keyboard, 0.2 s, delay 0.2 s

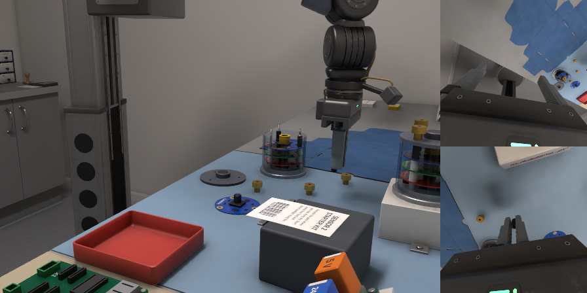R 221 234 770, -1 100 1, -47 0 -88, 10. L 355 -118 1329, 0 100 0, -18 0 -98, 110. Base. Camera 1130, 0 26 97, 100 -1 0

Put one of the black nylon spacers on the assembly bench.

R> d1 f13 e2 x2
